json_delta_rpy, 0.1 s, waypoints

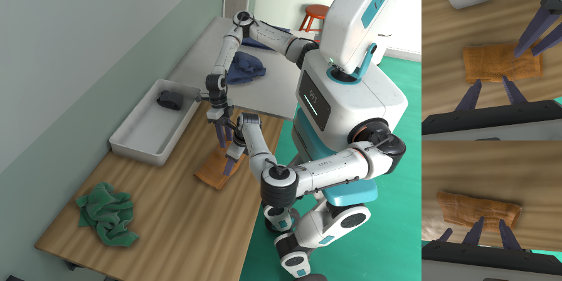R 366 -172 843, -17 27 -95, -66 -75 -9, 44. L 376 -41 843, 11 -16 -98, -61 -79 6, 62. Base. Camera 623 746 1788, -15 -70 -70, -98 18 3

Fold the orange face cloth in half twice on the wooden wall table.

{"right": {"position": {"x": 36.3, "y": 16.4, "z": -1.7}, "rotation": {"roll": -2.5, "pitch": 2.2, "yaw": 0.5}, "grip": 0.50}, "left": {"position": {"x": -11.6, "y": -32.0, "z": -1.6}, "rotation": {"roll": -1.8, "pitch": -5.1, "yaw": -2.7}}, "base": {"forward": 0.0, "left": 0.1, "turn_left": 0.0}}
